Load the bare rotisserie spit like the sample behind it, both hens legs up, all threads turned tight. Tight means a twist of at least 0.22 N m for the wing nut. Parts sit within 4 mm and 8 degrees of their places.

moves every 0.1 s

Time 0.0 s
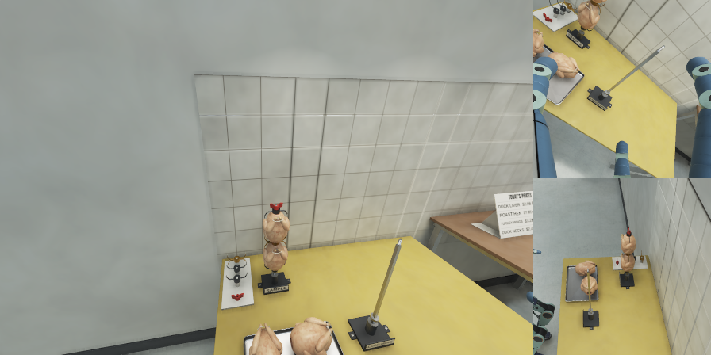C521 R597583284477543587594486531142t500418647i571541647m429541647e532522241 E500521

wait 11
B500501499
B499505497
B498510494
B497515491
B496519488
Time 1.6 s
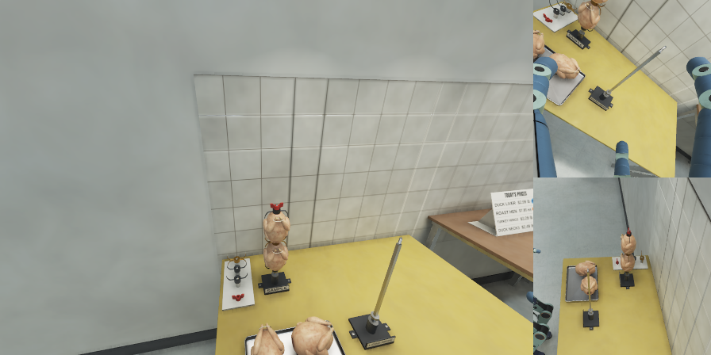C521 R597583284477543587594486531142t500418647i571541647m429541647e531522241 E500521

B495523485
B494527483
B494530481
B493532480
B493534478
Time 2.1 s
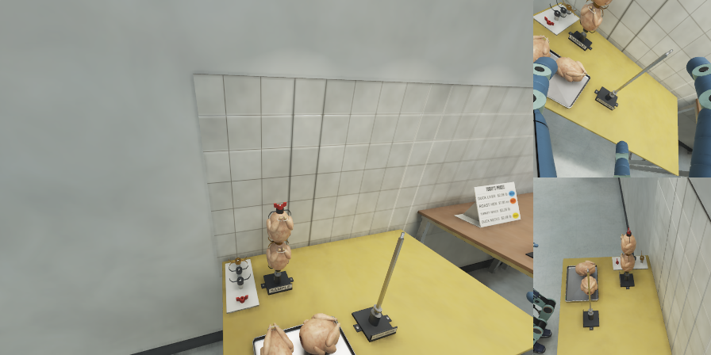C521 R597583284477543587594486531142t500418647i571541647m429541647e532522241 E500521

B493536477
B493537477
B492537477
B492536477
B493535478
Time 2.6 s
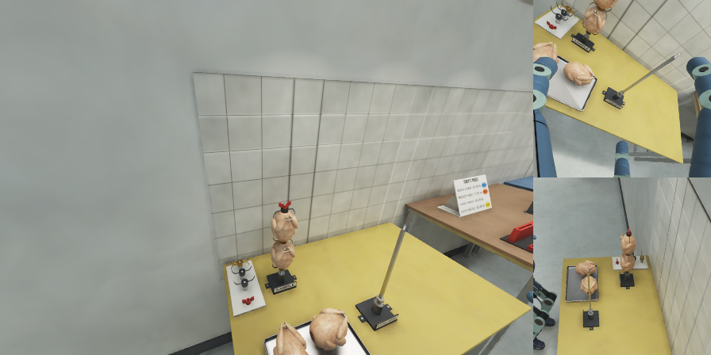C521 R597583284477543587594486531142t500418647i571541647m429541647e532522241 E500521

B494533479
B494531481
B494528483
B495524484
B496520487
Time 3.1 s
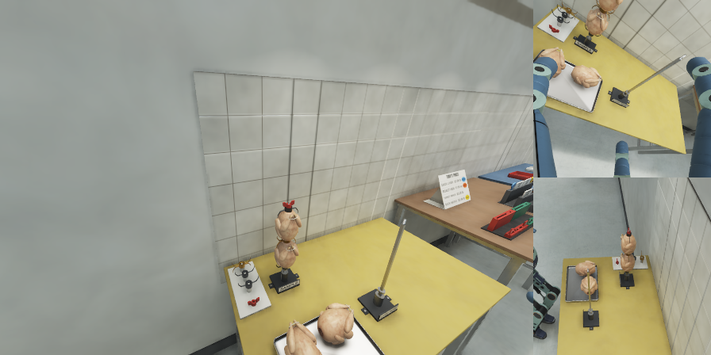C521 R597583284477543587594486531142t500418647i571541647m429541647e531522241 E500521

B496516490
B497512493
B499507495
hold
hold
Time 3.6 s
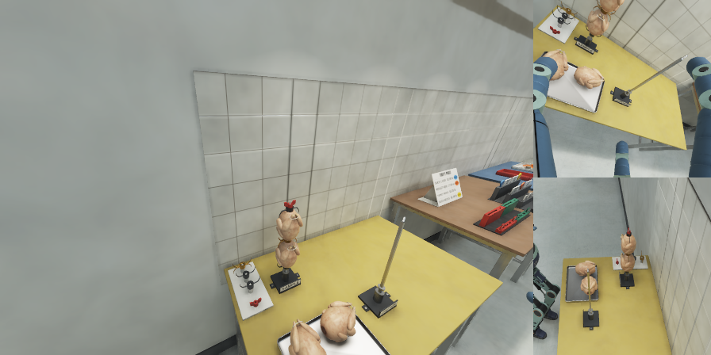C521 R597583284477543587594486531142t500418647i571541647m429541647e533522241 E500521

hold
hold
hold
hold
hold
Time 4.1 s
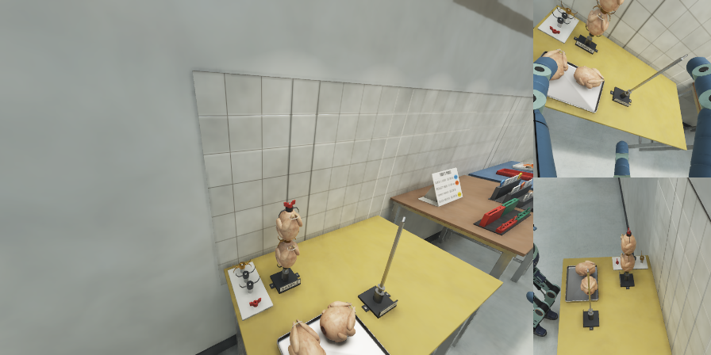C521 R597583284477543587594486531142t500418647i571541647m429541647e532522241 E500521

R494505508500496502500t500508500i493496500m507496500
R486510517499492505500t500512500i490494500m510494500
R478517527498489507500t500511500i490495500m510495500
R471522534497487507500t500508499i491495499m509495499
R466525538496488506500t500506500i491495500m509495500
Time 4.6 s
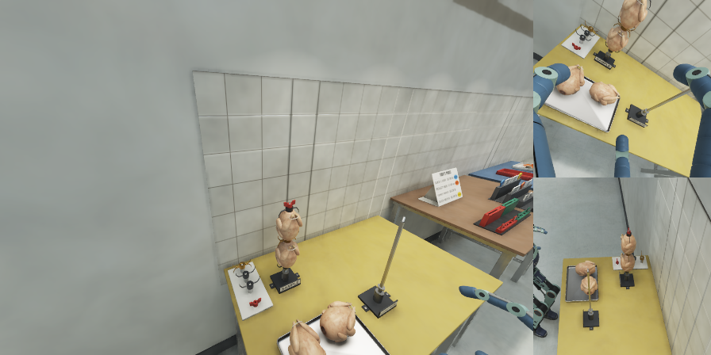C521 R585591297458543580588497548118t500432647i557533647m443533647e537520236 E500521

R463527540494490505500t500505500i491494500m509494500
R462527538493492504500t500506500i490494500m510494500
R461528537492495502500t500507500i490494500m510494500
R460528537492497500500t500508500i490494500m510494500
R460528536492499500500t500508500i490494500m510494500
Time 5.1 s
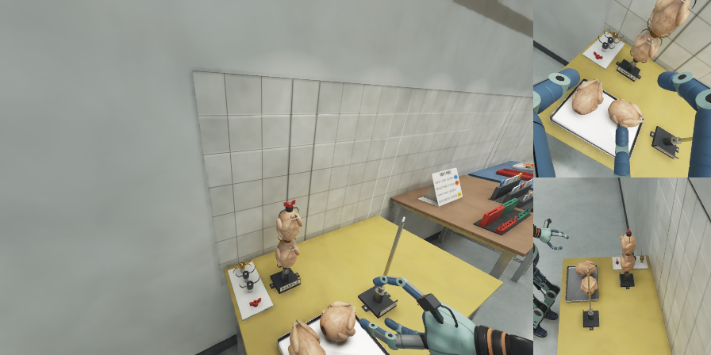C521 R563607318447551568582509557088t500443647i543525647m457525647e546518232 E500521

R459529536491501499500t500508500i490494500m510494500
R459529535490502497500t500508500i489494500m511494500
R459529534490504496500t500509500i495497500m505497500
R458529534491506495500t500511500i495497500m505497500
R458529534491508494500t500512500i497498500m503498500
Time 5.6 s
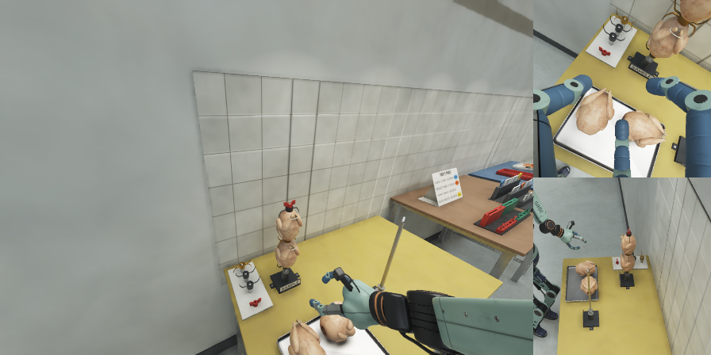C521 R543622335453564561585514551065t500455647i533519647m467519647e554519239 E500521

R457530534490510493500t500501500
R457529533490512493500t500507498i488493496m512493496
R458528532492513492500t500505500i499500500m501500500
R471519522495510494500t500508499i492496498m508496498
R484510512498506496500t500502501i505503502m495503502
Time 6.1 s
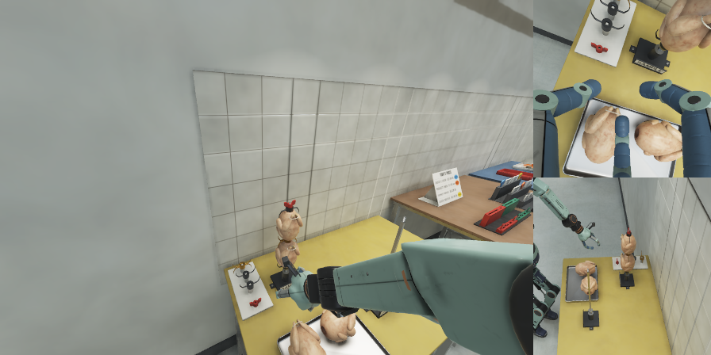C521 R522637351474578556595509531047t500465646i526515646m474515646e551524257 E500521

R491505509500505497500i504502501m496502501
R491506507499504498500
R490507507499504498500
R490507508499504498500
R490506509500505498500
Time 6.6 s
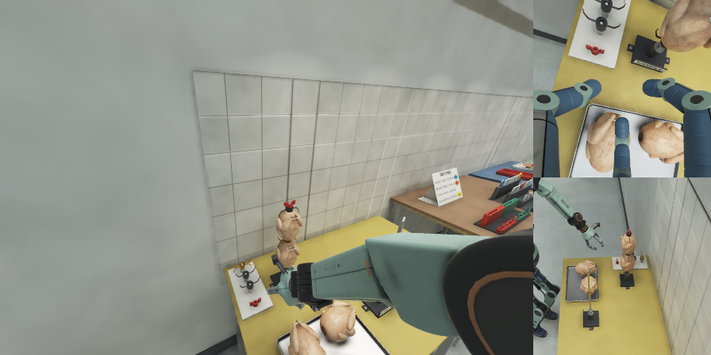C521 R516641355482581556597505523052t500466647i530517647m470517647e547527264 E500521

R483511512501508496500
R469520522503515493500
R458528531504521490500
R453532533505525489500
R455531530508527491500
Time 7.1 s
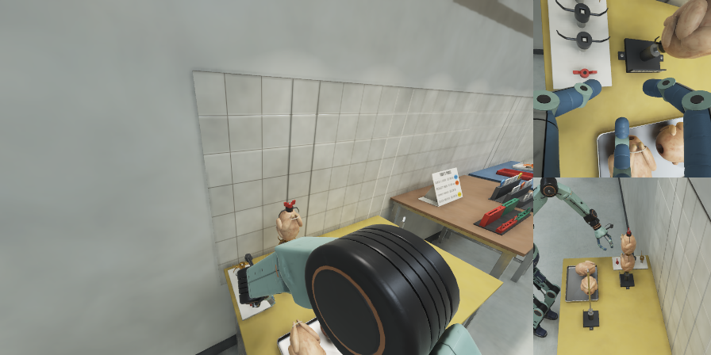C521 R498655369517577561599490487053t500466647i530517647m470517647e528541280 E500521

R458529527510528493500
R462526524510527495500
R466524522510525497500
R472521518511523500500
R477517515510520502500
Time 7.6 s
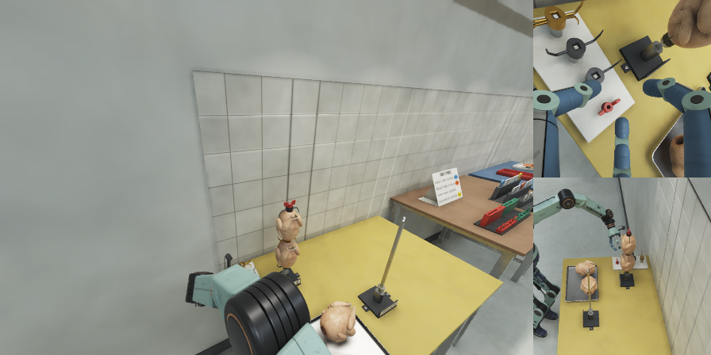C521 R481666380548566558582490444053t500466647i530517647m470517647e502575292 E500521

R482513512509517503500
R487510510507513502500
R491507507505508501500
R496504503503503501500
R499501500
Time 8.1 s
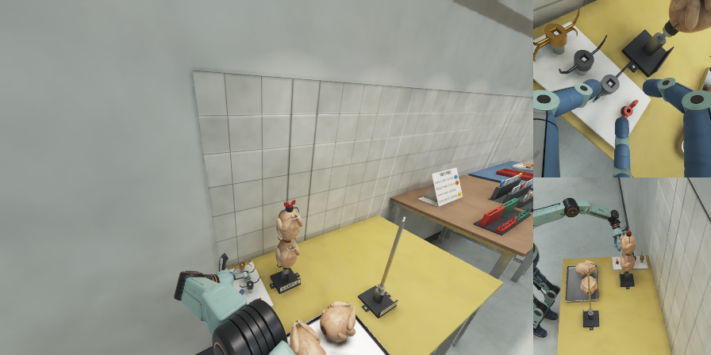C521 R475671384557562554568500427053t500466647i530517647m470517647e494595294 E500521

hold
hold
Rt500484500i492495502m508495502
hold
Ri491495501m509495501
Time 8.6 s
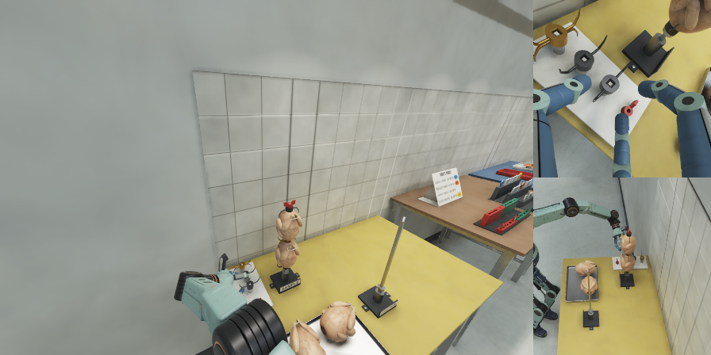C521 R475671384557562554569500427053t500452647i524513649m476513649e494595294 E500521

Ri488493498m512493498
hold
hold
Rm503499499
hold
hold
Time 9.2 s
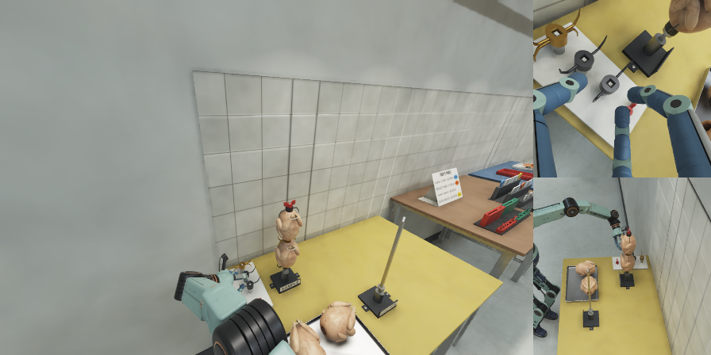C521 R475671384557562554569500427038t500450647i514508647m487508646e494595294 E500521

R504508502
R509516505500501500500
R511521507
R511522507
R512522508
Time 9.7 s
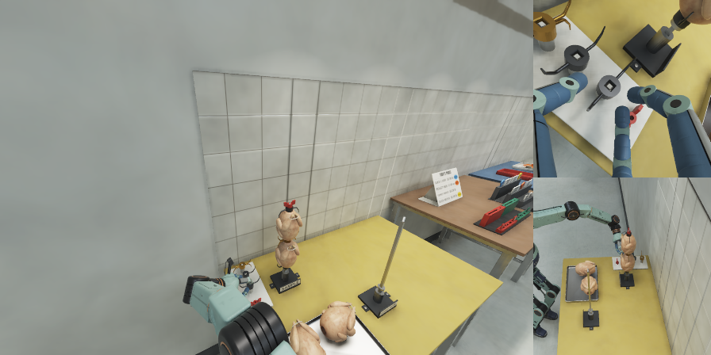C521 R479679387558562554568500427038t500450647i514507647m487508646e496600296 E500521

R511521509
R509519509
R508516507
R505510504
hold
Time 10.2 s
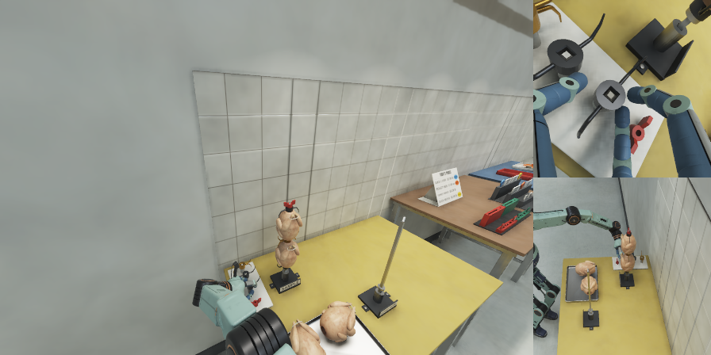C521 R484688391558562554568500427038t500450647i514507647m487508646e498608299 E500521

hold
R500500500
Rt500511500i492496499m510494498
Rt500516500i487493495m513492495
hold
Ri490494494m513492492
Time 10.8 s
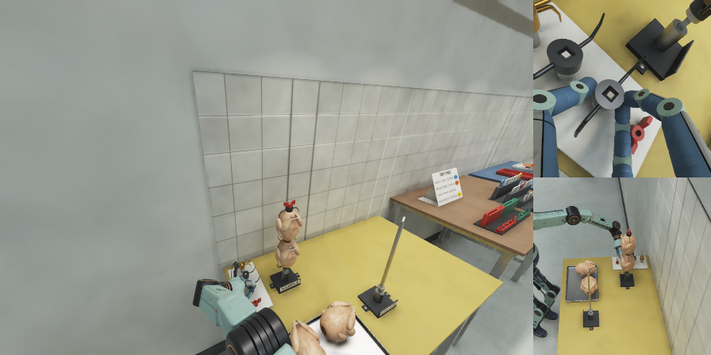C521 R484688391558562554568500427021t500461647i507505645m494504645e498608299 E500521

Rt500511499i486491490m515490489
Rt500515497i485490489
Rt500520495i490494493m514489488
Rt500523492i493496495
Rt500526490i494496496m513488488
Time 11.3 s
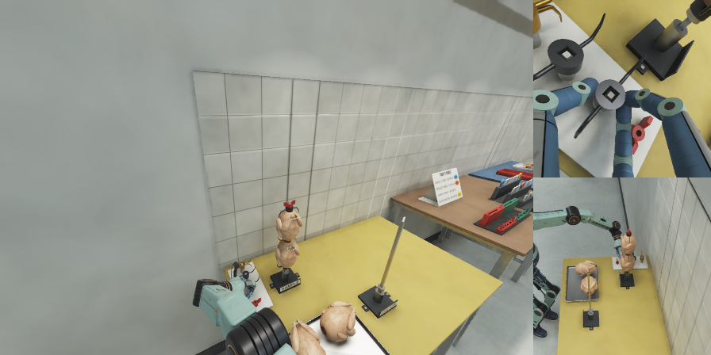C521 R484688391558562554568500427019t500463647i508505645m496505644e498608299 E500521

hold
Rt500504499i487491492m505491495
Rt500505499i487490491m508486491
Rt500507499m510482488
R499498500t500513498i488492492m510483488
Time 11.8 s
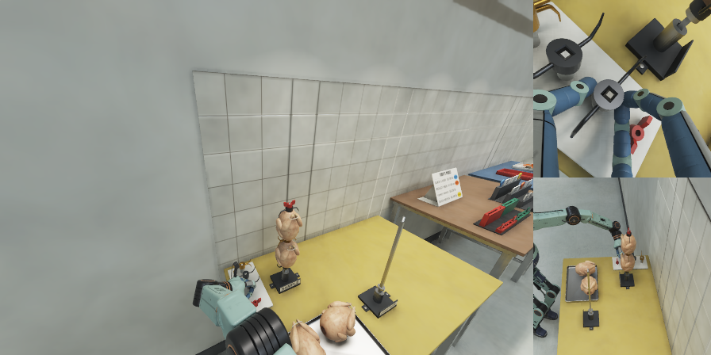C521 R484688391558562554568500427019t500460648i506503644m494503644e497608299 E500521

R499490501t500518497m511483488
R499480500t500523494m511485488
R502470498499500499500
R507465494498500499500
R517460486496499497500t500510497m510498496
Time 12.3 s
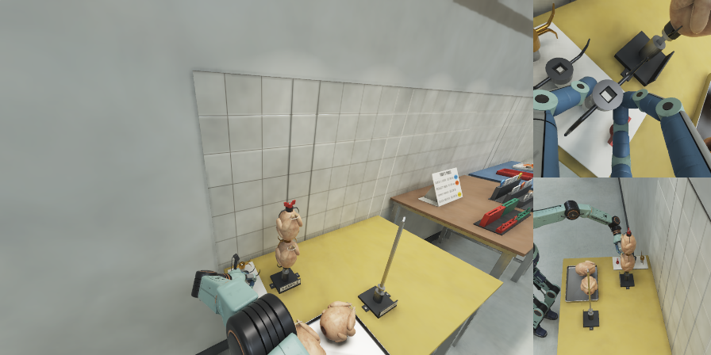C521 R486675389558562553569498427019t500461648i505503644m494502644e499596298 E500521

R528456477493499496500t500515494m515496493
R535455475493500496500t500518493m515497493
R539456477494501497500t500521492m512495494
R541458479495501498500t500524491m507495496
R543458482496501499500t500525491m505494496
